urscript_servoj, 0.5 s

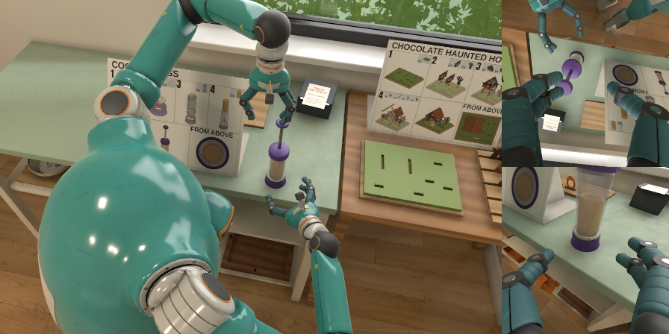R joints 45 45 -52 112 -89 28 -141, 398 55 47, 12 94 -33, 98 -7 16, 92, tips 0 -52 146, 12 64 147, -12 50 146. L joints 114 65 -63 115 -62 101 -130, 359 130 296, 1 -1 -100, -86 51 -2, 59, tips 0 39 145, 12 -37 146, -12 -38 146. Torso joints 468. Base. Camera 6 -465 954, 29 55 -78, 90 -44 3
servoj([0.7923, 0.7885, -0.9093, 1.9564, -1.5470, 0.4924, -2.4532]) # right
rq_move(69) # right
set_thumb([0.000, -0.052, 0.146]) # right
set_index([0.012, 0.064, 0.147]) # right
set_middle([-0.012, 0.050, 0.146]) # right
servoj([1.9820, 1.1296, -1.0910, 2.0094, -1.0866, 1.7637, -2.2709]) # left
rq_move(136) # left
set_thumb([0.000, 0.039, 0.145]) # left
set_index([0.012, -0.037, 0.146]) # left
set_middle([-0.012, -0.038, 0.146]) # left
set_torso([0.468])
set_base([0.000, 0.000, 0.0000])

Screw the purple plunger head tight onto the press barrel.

servoj([0.7568, 0.8617, -0.8571, 2.0079, -1.4654, 0.5171, -2.5070]) # right
rq_move(80) # right
set_thumb([0.000, -0.053, 0.146]) # right
set_index([0.012, 0.051, 0.147]) # right
servoj([1.9978, 1.1426, -1.0579, 2.1064, -1.0307, 1.7463, -2.1735]) # left
rq_move(134) # left
set_index([0.012, -0.038, 0.146]) # left
set_base([0.000, 0.000, 0.0001])
